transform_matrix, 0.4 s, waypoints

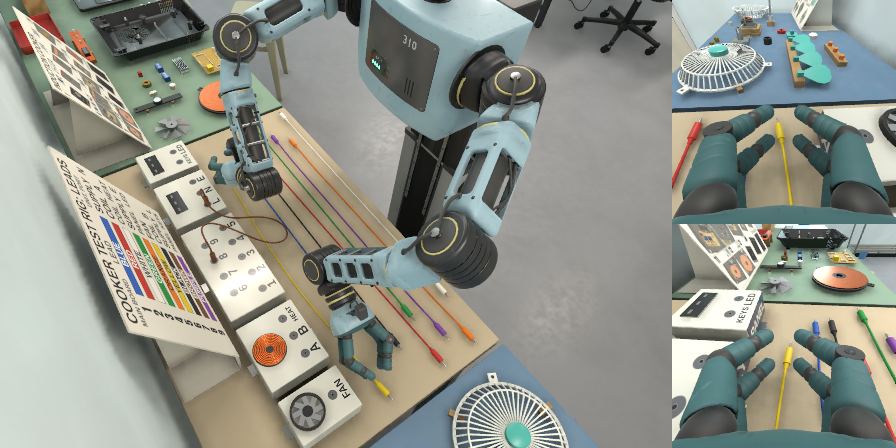R 419 -265 61, 9 -90 -43, -100 -9 0, 20, tips 19 -18 131, 19 18 131, -19 18 131, -19 -18 131. L 409 384 62, 5 91 -42, 100 -6 0, 20, tips 18 18 131, 19 -18 131, -19 -18 131, -19 18 131. Base. Camera 664 572 912, -36 -48 -80, -83 55 4
right matrix: 0.038 -0.996 0.086 0.419 -0.426 -0.094 -0.900 -0.265 0.904 -0.002 -0.427 0.061; gripper: 0.020; thumb: 0.019 -0.018 0.131; index: 0.019 0.018 0.131; middle: -0.019 0.018 0.131; ring: -0.019 -0.018 0.131
left matrix: 0.023 0.998 0.051 0.409 0.422 -0.056 0.905 0.384 0.907 0.001 -0.422 0.062; gripper: 0.020; thumb: 0.018 0.018 0.131; index: 0.019 -0.018 0.131; middle: -0.019 -0.018 0.131; ring: -0.019 0.018 0.131
base: 0.000 0.000 0.000

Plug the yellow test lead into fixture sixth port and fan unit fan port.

right matrix: 0.032 -0.997 0.070 0.418 -0.426 -0.077 -0.902 -0.267 0.904 -0.001 -0.427 0.031
left matrix: 0.011 1.000 0.025 0.408 0.423 -0.028 0.906 0.390 0.906 0.000 -0.423 0.032; index: 0.019 -0.019 0.131
